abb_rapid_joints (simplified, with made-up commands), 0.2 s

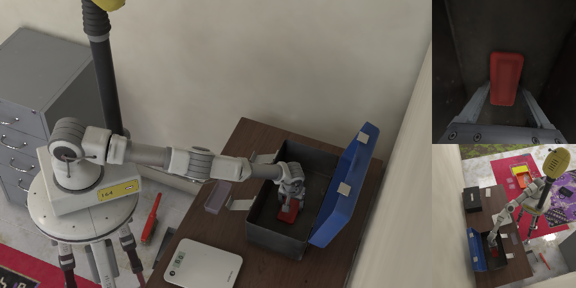R joints -62 100 49 33 -46 51 -52, 147 671 19, -17 17 -97, -71 -71 0, 61. Torso joints 412. Camera 1187 -39 1693, -62 25 -74, 37 93 1
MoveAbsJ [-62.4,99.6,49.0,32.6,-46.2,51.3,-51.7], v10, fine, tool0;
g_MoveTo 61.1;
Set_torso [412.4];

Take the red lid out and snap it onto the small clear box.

MoveAbsJ [-60.2,94.8,48.0,39.5,-46.3,50.8,-48.6], v150, fine, tool0;
g_MoveTo 51.2;
